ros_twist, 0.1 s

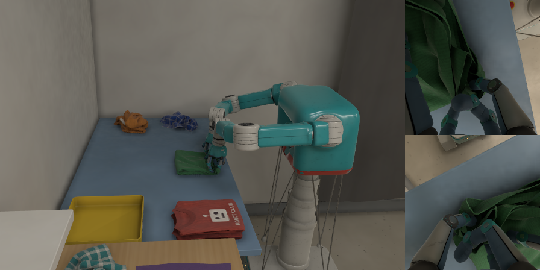R 452 -83 19, 5 3 -100, 90 43 6, 2, tips 0 -1 119, -17 0 79, 0 15 124, -98 0 106. L 444 54 18, 6 2 -100, -90 -42 -7, 4, tips 0 3 120, 99 0 106, 0 -15 124, 17 0 79. Base. Camera 574 1497 786, -4 -92 -38, -100 3 4

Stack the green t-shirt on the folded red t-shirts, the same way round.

right_twist: {linear: {x: 0.000, y: -0.002, z: 0.017}, angular: {x: 0.00, y: 0.00, z: 0.00}}
right_gripper: {position: 0.000}
right_thumb: {thumb_x: 0.000, thumb_y: 0.000, thumb_z: 0.000}
right_index: {index_x: 0.000, index_y: 0.000, index_z: 0.000}
right_middle: {middle_x: 0.000, middle_y: 0.000, middle_z: 0.000}
right_ring: {ring_x: 0.000, ring_y: 0.000, ring_z: 0.000}
left_twist: {linear: {x: 0.001, y: -0.003, z: 0.014}, angular: {x: 0.00, y: 0.00, z: 0.00}}
left_gripper: {position: 0.000}
left_thumb: {thumb_x: 0.000, thumb_y: 0.000, thumb_z: 0.000}
left_index: {index_x: 0.000, index_y: 0.000, index_z: 0.000}
left_middle: {middle_x: 0.000, middle_y: 0.000, middle_z: 0.000}
left_ring: {ring_x: 0.000, ring_y: 0.000, ring_z: 0.000}
cmd_vel: {linear: {x: 0.000, y: 0.000}, angular: {z: 0.00}}
